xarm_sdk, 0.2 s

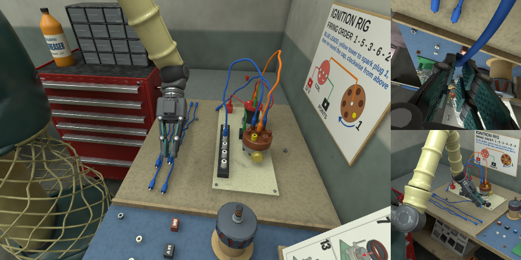R 577 -462 136, -30 -69 -66, 91 -41 0, 13. Base. Camera 507 -868 520, 27 74 -61, 94 -35 -1
arm.set_servo_cartesian([577.4, -462.4, 135.7, 179.7, 48.8, 65.9])
arm.set_gripper_position(97)
base.move(0.0, 0.0, 0.0)

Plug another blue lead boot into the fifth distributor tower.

arm.set_servo_cartesian([588.9, -450.9, 166.2, 180.3, 39.6, 68.2])
arm.set_gripper_position(0)
base.move(-0.1, 0.0, 0.0)
